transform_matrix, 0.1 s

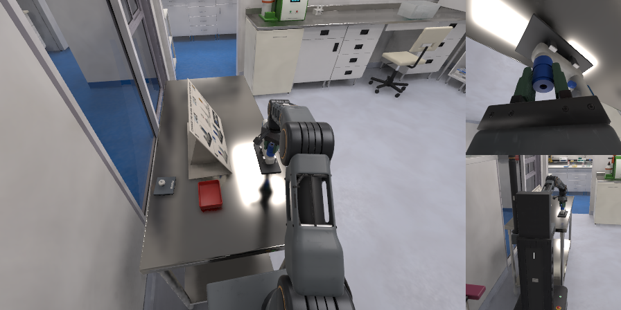R 633 -123 115, 0 0 -100, 73 68 0, 31. Base. Head -10 45. Camera 20 152 720, 70 -12 -71, -17 -99 0
matrix: -0.684 0.730 -0.001 0.633 0.730 0.684 0.002 -0.123 0.002 0.001 -1.000 0.115; gripper: 0.031
base: 0.000 0.000 0.000
head: -0.173 0.786

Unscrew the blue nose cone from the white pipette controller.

matrix: -0.896 0.443 -0.001 0.633 0.443 0.896 -0.008 -0.123 -0.003 -0.008 -1.000 0.115; gripper: 0.000
